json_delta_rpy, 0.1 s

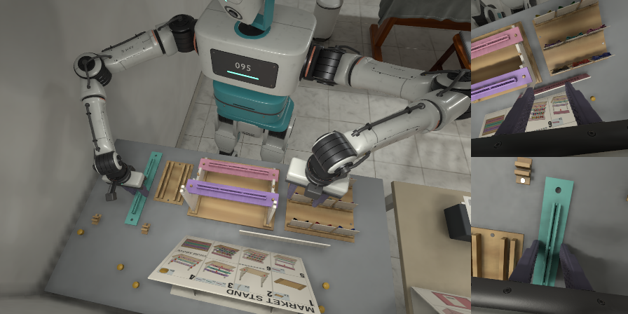R 512 -300 825, 0 0 -100, 17 -99 0, 40. L 418 271 1073, 0 0 -100, 0 100 0, 60. Base. Camera 681 184 1730, -43 -18 -88, -34 94 -2

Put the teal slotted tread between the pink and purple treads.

{"right": {"position": {"x": -0.1, "y": -0.1, "z": -0.7}, "grip": 0.00}}
